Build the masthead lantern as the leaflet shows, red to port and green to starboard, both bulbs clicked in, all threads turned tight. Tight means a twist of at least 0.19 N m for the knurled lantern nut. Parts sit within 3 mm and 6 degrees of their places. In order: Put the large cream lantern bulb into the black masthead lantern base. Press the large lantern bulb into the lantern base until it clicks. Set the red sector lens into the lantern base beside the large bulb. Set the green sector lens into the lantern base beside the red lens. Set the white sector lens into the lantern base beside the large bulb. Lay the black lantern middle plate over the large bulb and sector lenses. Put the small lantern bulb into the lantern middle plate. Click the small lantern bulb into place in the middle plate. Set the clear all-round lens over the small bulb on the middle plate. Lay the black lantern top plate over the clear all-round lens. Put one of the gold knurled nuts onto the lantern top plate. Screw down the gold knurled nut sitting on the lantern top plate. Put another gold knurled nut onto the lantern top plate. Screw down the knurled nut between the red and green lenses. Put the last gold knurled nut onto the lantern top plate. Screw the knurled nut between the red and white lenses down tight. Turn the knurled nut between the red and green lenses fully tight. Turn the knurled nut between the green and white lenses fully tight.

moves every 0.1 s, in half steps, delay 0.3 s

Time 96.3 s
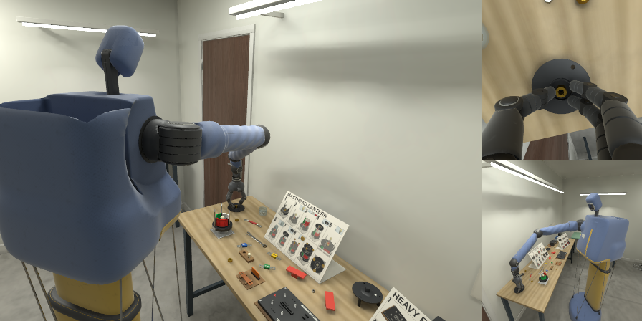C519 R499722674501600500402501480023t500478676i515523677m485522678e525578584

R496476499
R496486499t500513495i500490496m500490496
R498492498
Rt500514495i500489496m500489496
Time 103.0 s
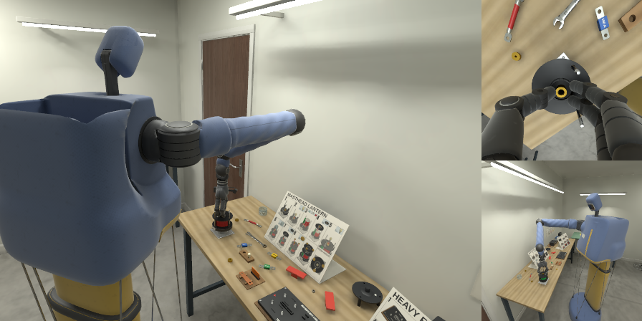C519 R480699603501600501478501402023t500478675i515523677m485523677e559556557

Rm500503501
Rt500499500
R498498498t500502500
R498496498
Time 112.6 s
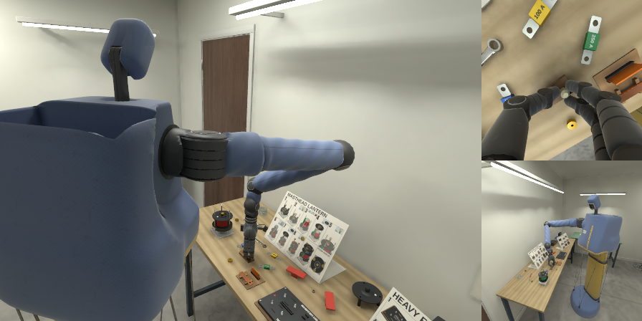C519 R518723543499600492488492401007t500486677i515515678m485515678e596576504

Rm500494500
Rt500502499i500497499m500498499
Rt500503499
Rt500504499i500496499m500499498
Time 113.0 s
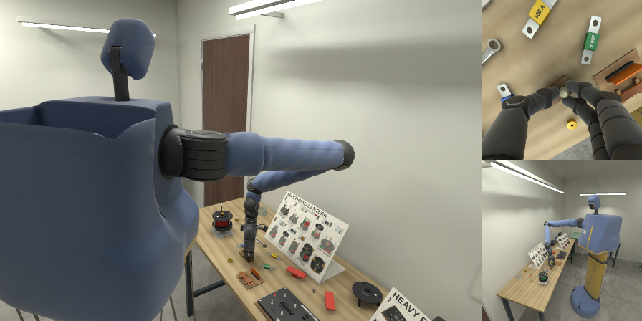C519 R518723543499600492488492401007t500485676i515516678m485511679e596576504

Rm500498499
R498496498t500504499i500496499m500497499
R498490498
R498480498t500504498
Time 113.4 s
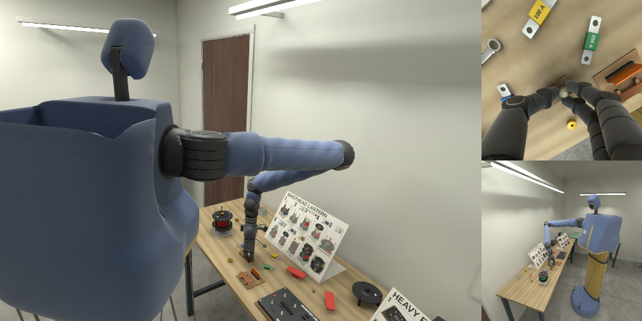C519 R518723543499600492488492401005t500485676i515515678m485510678e596577504

R498472498t500505498
R498466498
R498464498
R496462499
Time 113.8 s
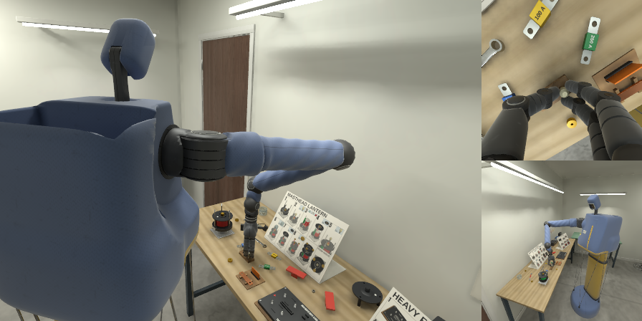C519 R518721543499600492488492401004t500486676i515515678m485509678e597575503

R496468499
R498476498
R498486498
hold
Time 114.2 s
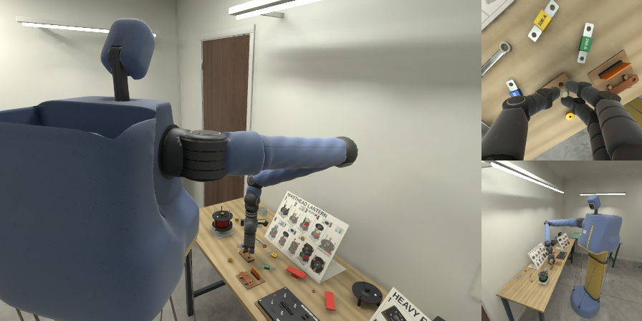C519 R518714543499600493488492401004t500486676i515515678m485509678e598571502

hold
hold
R496486503
R491474508504502499500
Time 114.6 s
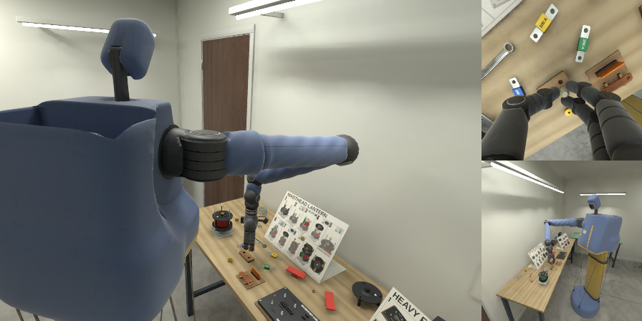C519 R518712543499600492488492401004t500486676i515515678m485509678e598571502

R483456517508502499500
R476444525514502497500e500472502
R465430541520502496500i500495498e496466511
R455422555524504496500e486462523
R448418569520504496500
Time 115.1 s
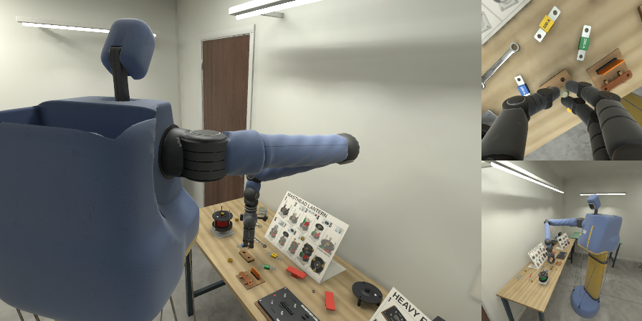C519 R516706546500600496487496401004t500486676i515515678m485509678e598567502

R443420576512504498500
R440428582502506500500
R437434589492506500500
R434446594486506499500e424464594
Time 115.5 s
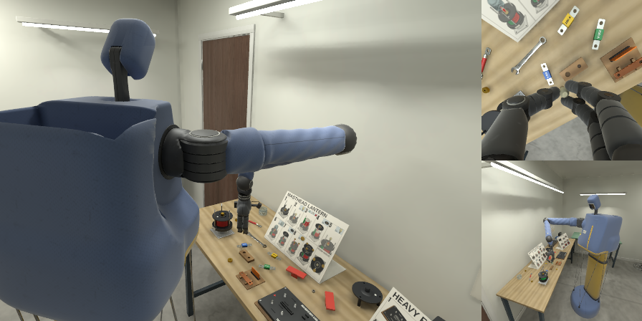C519 R508690558502599510485511402004t500486676i515515678m485509678e593558511

R430456596482506499500e416466595
R430470596482506499500
R432482594484506499500e403478589
R438498585486504499500m500499500e401472581
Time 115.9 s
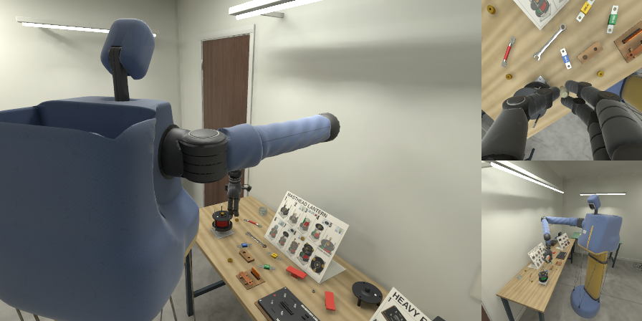C519 R495678577503600504480504402004t500486676i515515678m485509678e578551530

R446506573488502500500e409480568
R458512559488502502500e422488553
R466510547492502501500e431484543
R476508533496502501500e447494532
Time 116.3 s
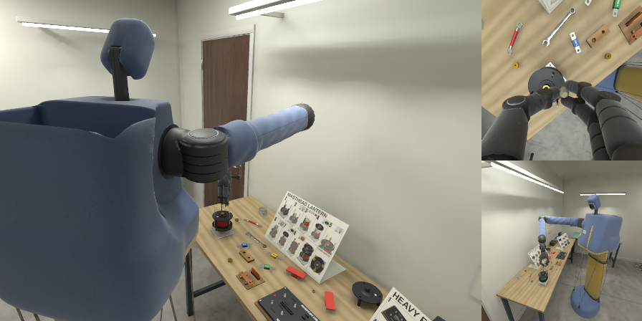C519 R483676596503600491477492403004t500486676i515515678m485509678e557546548

R481508520498502500500
R489504508
R496498503500500500500
hold
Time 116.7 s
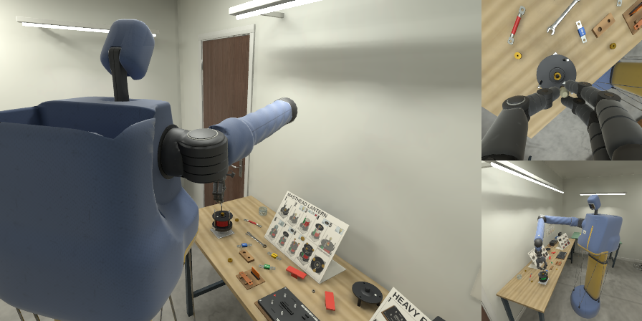C519 R476679605502599485476486404004t500486676i515515678m485509678e546544555

hold
R507502495
R519508492500498500500
R525526491
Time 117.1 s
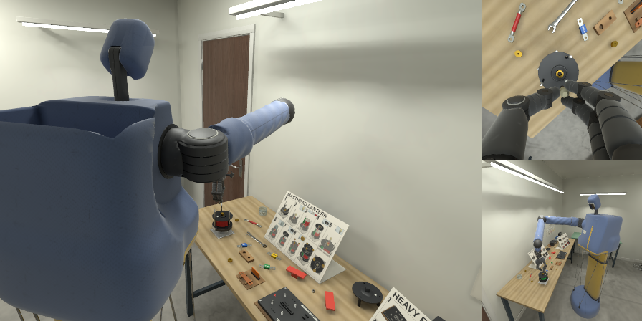C519 R476679606502599484475485404004t500486676i515515678m485509678e546544555

R521542492
R509548494498500498500
R500544498
R496532499
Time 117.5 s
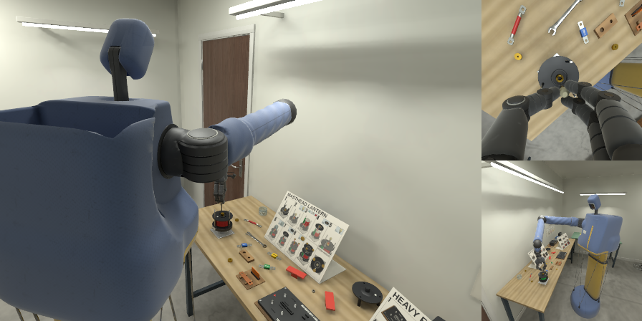C519 R480683605502599484476485404004t500486676i515515678m485509678e549547554

R498524498
R498518498
R498516498
R498508498
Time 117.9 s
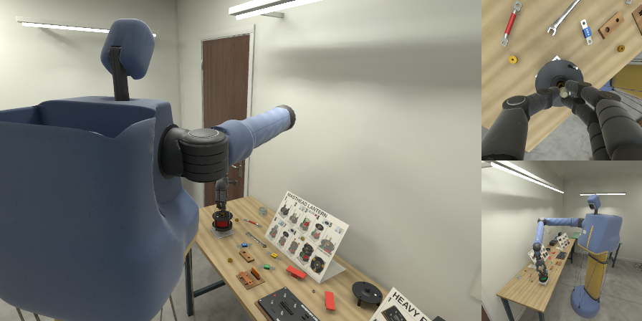C519 R481692605502598483476484404004t500486676i515515678m485509678e547552555

hold
hold
Rt500503499i500496499
Rt500501500i500499500m500499500
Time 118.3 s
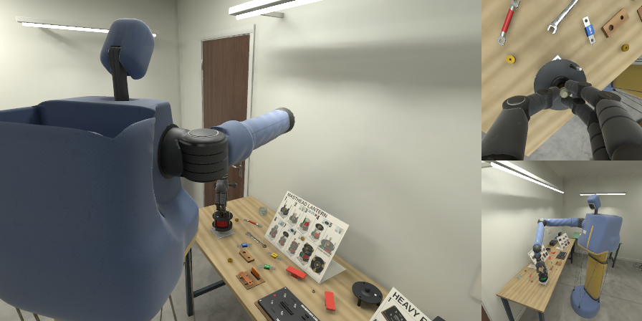C519 R481695605502599483476484404004t500486676i515515678m485509678e547554555

Rt500499500i500501500m500501500
Rt500498500i500502500m500503500
Rt500497500i500503500m500504500
Rt500496500i500504500m500505500
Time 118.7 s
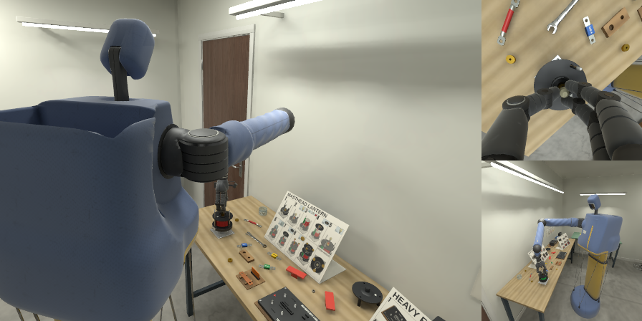C519 R481695605502599483476484404005t500485677i515515678m485509678e547554555

Rt500495500i500506500m500509500
Rt500496500i500502500
hold
hold
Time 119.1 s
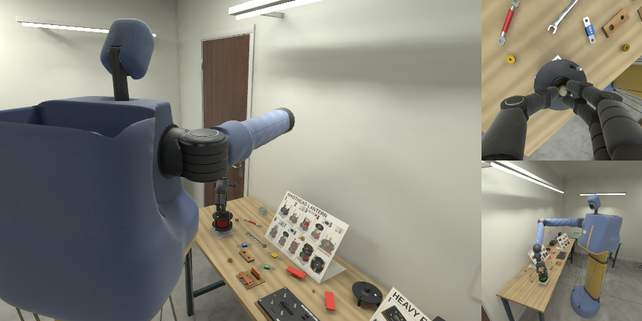C519 R481695605502599483476484404013t500482677i515519678m485514678e547554555

R498496498t500499500
R498488498
R497480496502500500500e506488497
R499480494508500500500e518486488
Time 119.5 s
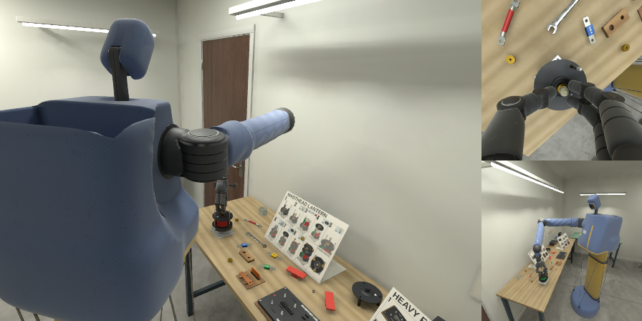C519 R481695605502599483476484404020t500478677i515520678m485520678e547554555

R499484492514500501500e527490483
R499488492519500503500e536494477
R499490492519500503500
R499494492515500503500
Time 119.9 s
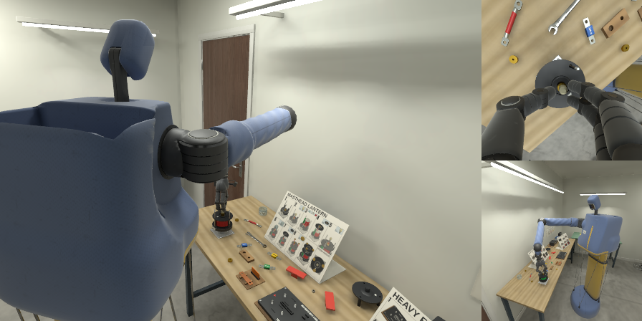C519 R481692605502599488476489403020t500478677i515520678m485520678e550551553

R497492494511500502500
R495494497506500501500
hold
hold
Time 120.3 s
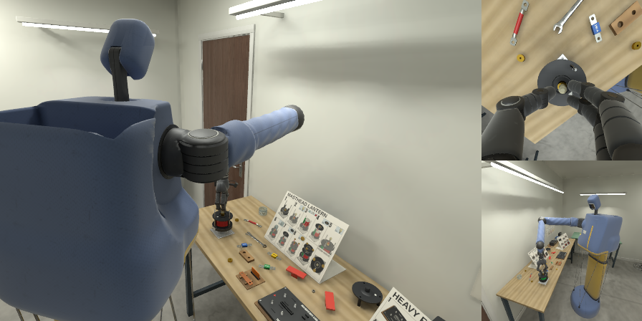C519 R481691604500600499476499403020t500478677i515520678m485520678e556550549

Rt500504500i500495500m500496500
Rt500505500m500495500
Rt500505500i500494500m500495500
Rt500505500i500494500m500495500
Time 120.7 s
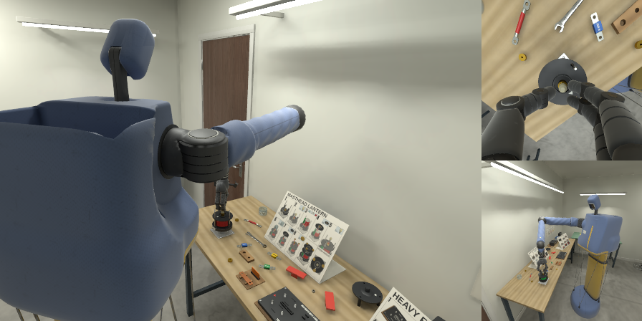C519 R481690604500600501476501403019t500479677i515519678m485520678e557550549

Rt500505500i500494500m500495500
Rt500505500i500494500m500495500
Rt500505500i500494500m500495500
Rt500505500m500495500
